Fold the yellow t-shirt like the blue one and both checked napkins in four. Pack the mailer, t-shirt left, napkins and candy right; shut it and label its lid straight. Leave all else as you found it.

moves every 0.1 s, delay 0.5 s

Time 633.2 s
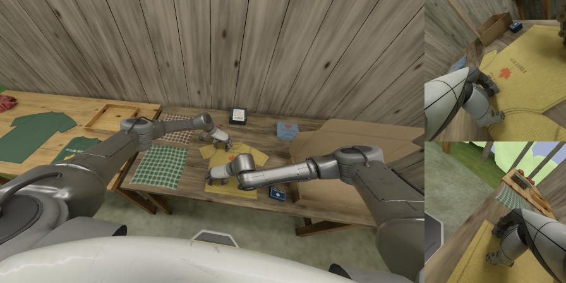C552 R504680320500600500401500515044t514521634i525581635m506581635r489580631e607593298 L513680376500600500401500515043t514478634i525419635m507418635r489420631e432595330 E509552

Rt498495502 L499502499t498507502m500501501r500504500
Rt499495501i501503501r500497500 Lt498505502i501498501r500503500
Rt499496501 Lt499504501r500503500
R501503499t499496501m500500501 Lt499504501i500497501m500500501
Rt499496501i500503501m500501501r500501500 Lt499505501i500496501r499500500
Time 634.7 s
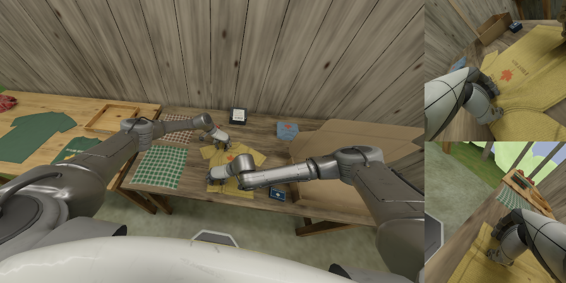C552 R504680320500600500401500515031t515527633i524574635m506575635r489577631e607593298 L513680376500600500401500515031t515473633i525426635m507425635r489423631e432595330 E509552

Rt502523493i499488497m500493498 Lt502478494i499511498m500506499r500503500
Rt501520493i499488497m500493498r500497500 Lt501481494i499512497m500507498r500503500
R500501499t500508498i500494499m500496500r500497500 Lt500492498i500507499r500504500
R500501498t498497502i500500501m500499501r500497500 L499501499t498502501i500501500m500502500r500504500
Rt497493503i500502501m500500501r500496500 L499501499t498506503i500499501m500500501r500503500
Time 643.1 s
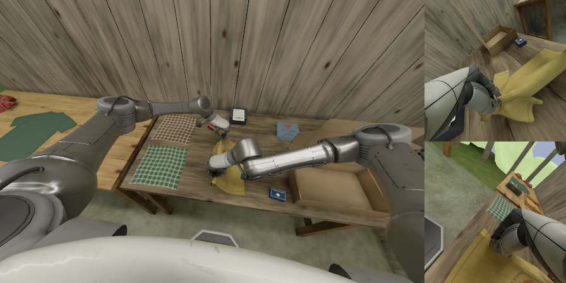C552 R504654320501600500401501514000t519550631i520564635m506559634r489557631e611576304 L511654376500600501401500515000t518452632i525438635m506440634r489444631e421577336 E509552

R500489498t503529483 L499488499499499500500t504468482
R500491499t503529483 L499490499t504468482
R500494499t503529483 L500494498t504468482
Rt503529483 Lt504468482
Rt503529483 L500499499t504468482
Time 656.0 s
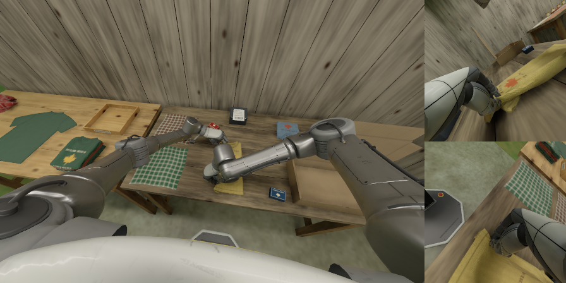C552 R505674320541591494410541514000t519550631i520564635m506559634r489557631e588581314 L514674376541591495410541513000t518452632i523437636m505441634r489444631e426608320 E509552

Rt503529483 L501499499t504468482
Rt503529483 Lt504468482
Rt503529483 Lt504468482
Rt503529483 Lt504468482
Rt503529483 Lt504468482
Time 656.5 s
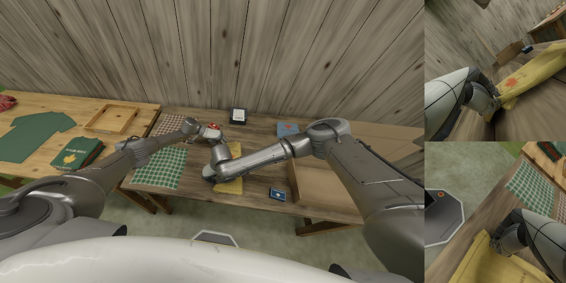C552 R504675320542591494410542513000t519550631i520564635m506559634r489557631e586582314 L512675376542591495410542513000t518452632i523437636m505441634r489444631e426609319 E509552

R501499499t503529483 L501499498t504468482
Rt503529483 Lt504468482
Rt503529483 Lt504468482
Rt503529483 Lt504468482
Rt503529483 Lt504468482
Rt503528485 Lt503470484i498524490
Rt501516493i502483494m500495498r500502500 Lt502481492i499517494m501506498r500498500
R500499499t499497501i503492498m500501501r500506500 L500498499t499500500i502506498m501499500r500494500
R499499499t498488503i502499500m500504501r500507500 L499498499t498510502i503500499m501496500r500492500
Rt498487503i502500500m500504501 L498498499i501501499r500495500
R498498499t498487502i502505500m500505501r500504500e496496503 L498498499t498512501i500496500m500495500r500495500
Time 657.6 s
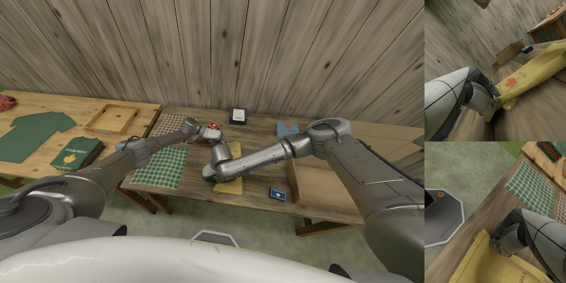C552 R504675320542591494410542513000t519550631i520564635m506559634r489557631e586582314 L512675376542591494410542513000t518452632i523437636m505441634r489444631e426609319 E509552

R497498500t499496500i501502500m500502500r500502500 L498498499t499505501i500498501m500497501r500498500
R497499500t499497500i500504500m500504500r500504500 L497498499t499504500i500495500m500496500r500495500
R498499499t500499500i500502500m500502500r500502500 L497498499t500501500i500497500m500498500r500497500
R497498499t499496500i500505500m500505500r500505500 L497497499t500503500i500495500m500496500r500495500
R497498500t500498500i500502500m500502500r500502500 L497497498t500501500i500498500m500498500r500498500
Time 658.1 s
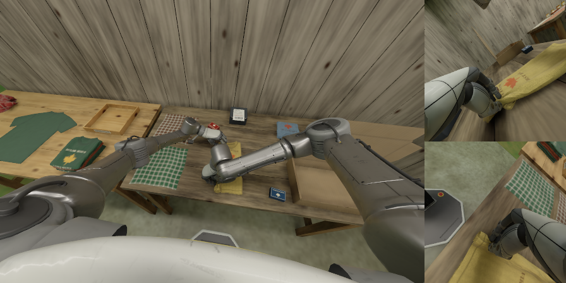C552 R504675320542591494410542514008t517538634i524563635m507563635r489564631e585582314 L512675376542591495410542513008t517461634i525438635m506437635r489437631e426609319 E509552

R497498500t499496500i500505500m500505500r500505500 L496498499t499504500i500496500m500496500r500496500
R496498499t500498500i500502500m500502500r500502500 L495498499t500502500i500499500m500498500r500499500
R494498499t499496500i500504500m500504500r500504500 L495498499t499504500i500497500m500496500r500497500
R493498500t500498500i500501500m500501500r500501500 L494498499t500502500m500498500
R492498500t500497500i500503500m500503500r500503500 L492498500t499503500i500497500m500497500r500497500
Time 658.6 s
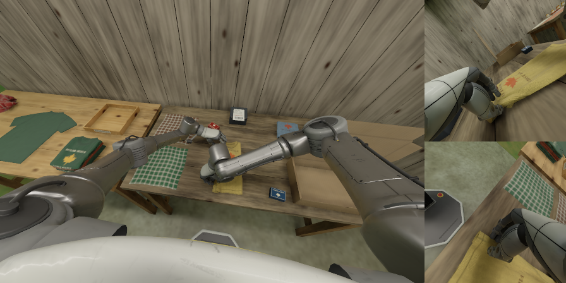C552 R502674320542591494410542513020t516532634i525569635m507569635r489569631e583581315 L510674376542591495410542513020t516467634i525431635m506431635r489430631e424608319 E509552

R492498500 L491497500
R492498500t500498500i500502500m500502500r500502500 L492497500t500503500i500498500m500498500r500498500
R493496500500500501500t500498500i500502500m500502500r500501500 L493496500
R495494500500500503500r500501500 L494493499500499503500i500498500m500498500r500498500
R497491499501501505500t500498500i500502500m500502500r500502500 L495490499500498505500t500502500i500498500r500498500
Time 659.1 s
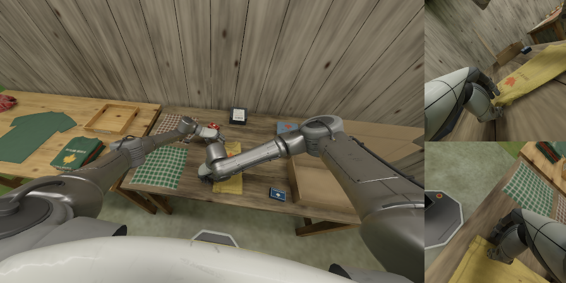C552 R499674320542591494410542513028t515528634i525573635m507573635r489574631e581581316 L507674377542591495410542513028t515471634i525427635m506427635r489427631e422608319 E509552

R498488499501501506500 L496487499501499505500
R499485499501501505500t500498500r500502500 L496484499501499505500t500502500i500498500m500499500r500498500
R499482499501501505500i500501500r500501500 L497481499500498505500i500499500m500499500r500499500
R501483499501502505500m500501500r500501500 L497482499500498505500i500499500m500499500r500499500
R508486499500504504500 L497486498499497503500m500499500
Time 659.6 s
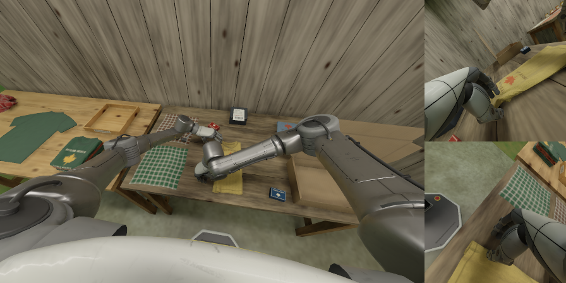C552 R495672321539592494409540514034t514526634i525576635m507576635r489576631e579581316 L503672377539592495409539512034t514474634i525424635m507424635r489424631e418607319 E509552

R515489497500505503500t500499500i500501500m500501500r500501500 L498489498499496502500t500501500i500499500m500499500r500499500
R519489497501506502500 L498490498499494502500m500499500
R520488497501507502500t500499500i500501500m500501500 L498489497499494503500t500501500i500499500m500499500r500499500
R522487497500507503500t500499500 L498489497499494503500t500501500
R523487497500507503500t500499500i500501500m500501500r500501500 L498488497499493503500t500501500m500499500r500499500
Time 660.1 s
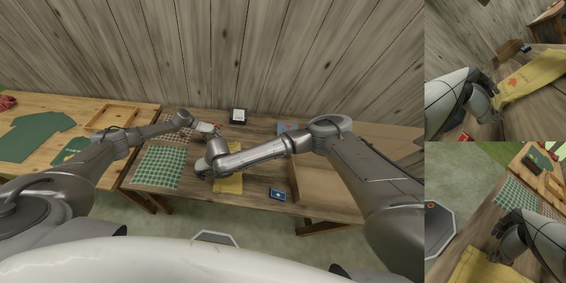C552 R494664321530595495406531517038t514524634i525578635m507578635r489579631e585579315 L500664377531595497405531509038t514476634i525422635m507422635r489421631e410599322 E509552

R524487497500508503500 L498488496498492503500
R525487497500509503500t500499500i500501500m500501500r500501500e529493485 L497487495498491503500t500501500i500499500m500499500r500499500
R525486497501510503500t500499500e530494483 L498487495498491503500t500501500
R525486497501510504500t500498500i500501500m500501500r500501500e529495481 L498487494498491503500t500501500i500499500m500499500r500499500
R525488498500510504500t500499500 L498488494498491503500t500501500
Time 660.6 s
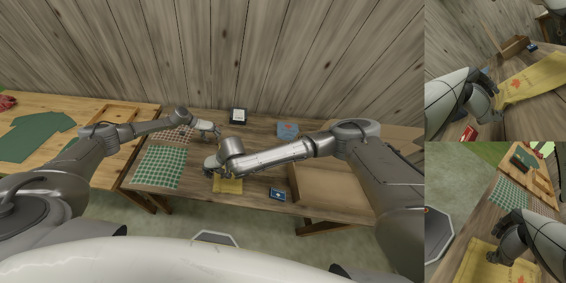C552 R504657320524597492408525529040t514523634i525579635m507579635r489579631e599578310 L498659377526596498404526498040t514477634i525421635m507421635r489420631e404593322 E509552

R525488499500510504500t500499500i500501500m500501500r500501500 L499489494498490504500t500501500i500499500m500499500r500499500
R524490499501511504500 L499490494498490504500t500501500
R522491500501511504500t500499500i500501500m500501500r500501500 L499490493498490504500t500501500i500499500m500499500r500499500
R520493500501511504500 L500492492498489504500t500501500
R518495501501512504500t500499500i500501500m500501500r500501500 L500494492498489504500t500501500i500499500m500499500r500499500
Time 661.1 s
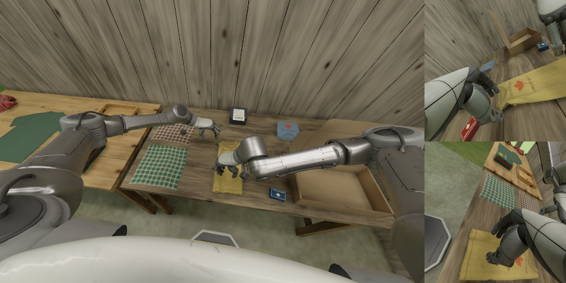C552 R517650319516598490413519545043t514521634i525580635m507580635r489581631e615576301 L497652375521598499404520480042t514478634i525420635m507420635r489419631e397584324 E509552

R516498502501512504500t500499500 L500497492497488503500t500501500
R514499503501513503500t500499500r500501500 L503498490497488502500t500501500i500499500m500499500r500499500e525453518
R513500505501513502500t500499500e504505490 L504499489497488501500t500501500e541439521
R513500507501513502500e506505488 L501499490497488501500e551438519
R513500509501513502500 L499499491497487501500e550450512
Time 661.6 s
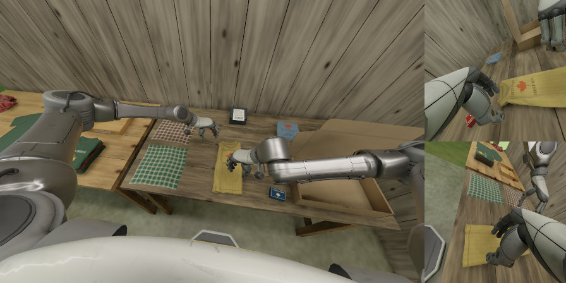C552 R529646320505599489423511563045t514520634i525582635m507582636r489582631e629575288 L496648372514599499409512461045t514480634i525419636m507418635r489418631e395568328 E509552

R512500511501513502500t500499500i500501500m500501500r500501500 L499499490498486501500t500501500i500499500m500499500r500499500e545465508
R511501513501513502500 L499501489498486502500e538478505
R510501515502513502500t500499500i500501500m500501500 L500501489498486501500t500501500e529488503
R510502516502513501500 L501502488499487501500t500501500e517497502
R509501517501513501500t500499500i500501500m500501500r500501500 L503502488499488501500t500501500i500499500r500499500e509502502
